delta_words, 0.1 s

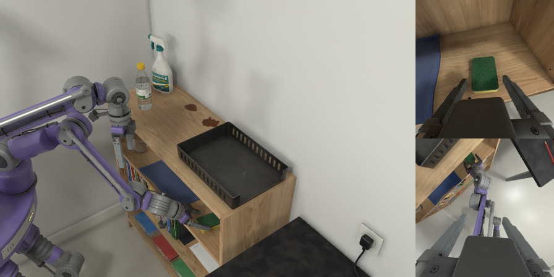R -268 892 1039, 0 100 0, -16 0 -99, 80. L -29 1301 1118, 63 71 31, 44 0 -90, 80. Camera 1351, 0 62 78, 100 1 0

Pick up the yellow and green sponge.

R right 0 L right 22 down 17 away 12 cw 1 tipright 1
